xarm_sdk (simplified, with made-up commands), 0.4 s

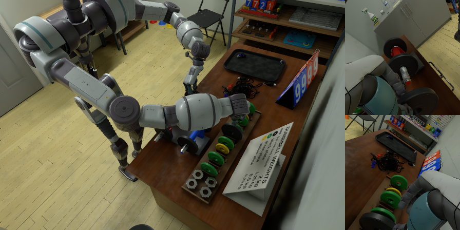R 789 192 189, 0 1 -100, 1 100 1, 33, tips 22 31 153, 30 85 155, 6 85 154. L 466 291 144, 17 -1 -98, 0 100 -1, 9, tips 24 -37 153, 30 -67 154, 7 -65 154. Base. Camera 990 -549 1090, -42 50 -75, 82 56 -9
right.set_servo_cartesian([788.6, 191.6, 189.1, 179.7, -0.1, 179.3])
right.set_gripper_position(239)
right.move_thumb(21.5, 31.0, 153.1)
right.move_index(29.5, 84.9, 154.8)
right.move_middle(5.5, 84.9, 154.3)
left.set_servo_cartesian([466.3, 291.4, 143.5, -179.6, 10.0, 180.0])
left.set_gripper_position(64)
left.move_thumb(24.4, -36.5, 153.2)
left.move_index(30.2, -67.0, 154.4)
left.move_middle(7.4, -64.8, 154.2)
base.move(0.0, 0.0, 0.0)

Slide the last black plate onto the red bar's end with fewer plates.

right.set_servo_cartesian([778.1, 190.6, 180.7, 179.7, 0.0, 179.3])
right.move_thumb(21.6, 30.9, 153.1)
right.move_index(29.5, 84.5, 154.1)
left.set_servo_cartesian([461.8, 277.2, 145.4, -179.7, 9.9, 177.2])
left.set_gripper_position(0)
left.move_thumb(22.4, -74.6, 137.2)
left.move_index(28.7, -43.7, 143.1)
left.move_middle(6.5, -51.2, 146.9)
base.move(0.0, 0.2, 0.0)
